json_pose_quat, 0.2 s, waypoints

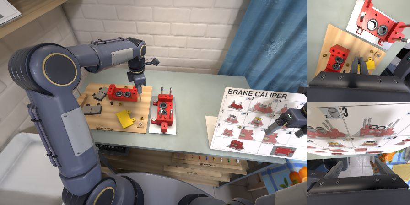R 382 -420 991, 0 0 -100, 12 -99 0, 100. L 506 183 974, 0 0 -100, -88 -47 0, 5. Base. Head 12 50. Camera 48 15 1462, 62 13 -77, 20 -98 0
{"right": {"position": [0.382, -0.420, 0.991], "rotation": [0.002, 0.998, 0.060, 0.001], "gripper": 0.100}, "left": {"position": [0.506, 0.183, 0.974], "rotation": [0.000, 0.858, -0.514, -0.002], "gripper": 0.005}, "base": [0.000, 0.000, 0.000], "head": [0.203, 0.878]}

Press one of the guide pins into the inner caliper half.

{"left": {"position": [0.513, 0.127, 0.976], "rotation": [0.002, 0.858, -0.514, -0.001], "gripper": 0.000}}
